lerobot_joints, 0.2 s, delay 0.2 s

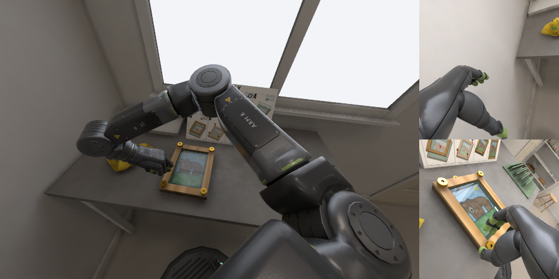R joints 107 8 -113 86 -74 107 6, 435 -85 88, 0 0 -100, -38 -93 0, 31, tips 14 24 124, 24 70 125, 6 70 125, -10 41 66, -21 40 59. L joints 59 120 -19 124 114 -74 22, 298 408 348, 0 0 -100, -100 0 0, 96, tips 15 12 123, 21 -106 124, 4 -106 125, -13 -107 122, -28 -104 102. Torso joints 231. Base. Head -36 41. Camera 109 -47 541, 55 -45 -71, -59 -81 6
{"right_j1.pos": 106.6, "right_j2.pos": 8.4, "right_j3.pos": -112.6, "right_j4.pos": 86.4, "right_j5.pos": -73.5, "right_j6.pos": 107.0, "right_j7.pos": 5.7, "right_grip.pos": 32, "right_thumb_x.pos": 14.5, "right_thumb_y.pos": 23.6, "right_thumb_z.pos": 123.9, "right_index_x.pos": 24.0, "right_index_y.pos": 69.7, "right_index_z.pos": 125.5, "right_middle_x.pos": 6.2, "right_middle_y.pos": 69.5, "right_middle_z.pos": 125.3, "right_ring_x.pos": -9.7, "right_ring_y.pos": 40.5, "right_ring_z.pos": 65.9, "right_little_x.pos": -21.0, "right_little_y.pos": 39.5, "right_little_z.pos": 59.1, "left_j1.pos": 58.7, "left_j2.pos": 119.6, "left_j3.pos": -19.0, "left_j4.pos": 124.0, "left_j5.pos": 113.8, "left_j6.pos": -74.0, "left_j7.pos": 21.6, "left_grip.pos": 100, "left_thumb_x.pos": 15.0, "left_thumb_y.pos": 12.0, "left_thumb_z.pos": 123.1, "left_index_x.pos": 21.1, "left_index_y.pos": -105.6, "left_index_z.pos": 124.2, "left_middle_x.pos": 4.0, "left_middle_y.pos": -106.2, "left_middle_z.pos": 125.3, "left_ring_x.pos": -12.6, "left_ring_y.pos": -106.9, "left_ring_z.pos": 121.5, "left_little_x.pos": -28.2, "left_little_y.pos": -104.4, "left_little_z.pos": 102.2, "t1.pos": 231.4, "forward.pos": 0.0, "left.pos": 0.0, "turn_left.pos": 0.0, "pan.pos": -36.1, "tilt.pos": 40.5}

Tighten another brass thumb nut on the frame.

{"right_j1.pos": 108.2, "right_j2.pos": 8.9, "right_j3.pos": -113.2, "right_j4.pos": 95.0, "right_j5.pos": -81.1, "right_j6.pos": 105.2, "right_j7.pos": -3.7, "right_grip.pos": 33, "right_thumb_x.pos": 14.7, "right_thumb_y.pos": 23.6, "right_thumb_z.pos": 123.9, "right_index_x.pos": 23.9, "right_index_y.pos": 69.7, "right_index_z.pos": 125.5, "right_middle_x.pos": 6.3, "right_middle_y.pos": 69.8, "right_middle_z.pos": 125.3, "right_ring_x.pos": -9.7, "right_ring_y.pos": 40.6, "right_ring_z.pos": 65.4, "right_little_x.pos": -21.2, "right_little_y.pos": 39.6, "right_little_z.pos": 58.9, "left_j1.pos": 58.7, "left_j2.pos": 119.6, "left_j3.pos": -19.0, "left_j4.pos": 124.0, "left_j5.pos": 113.8, "left_j6.pos": -74.0, "left_j7.pos": 21.6, "left_grip.pos": 100, "left_thumb_x.pos": 15.0, "left_thumb_y.pos": 12.0, "left_thumb_z.pos": 123.1, "left_index_x.pos": 21.1, "left_index_y.pos": -105.6, "left_index_z.pos": 124.2, "left_middle_x.pos": 4.0, "left_middle_y.pos": -106.2, "left_middle_z.pos": 125.3, "left_ring_x.pos": -12.6, "left_ring_y.pos": -106.9, "left_ring_z.pos": 121.5, "left_little_x.pos": -28.2, "left_little_y.pos": -104.4, "left_little_z.pos": 102.2, "t1.pos": 231.4, "forward.pos": 0.1, "left.pos": 0.0, "turn_left.pos": 0.0, "pan.pos": -36.1, "tilt.pos": 40.5}
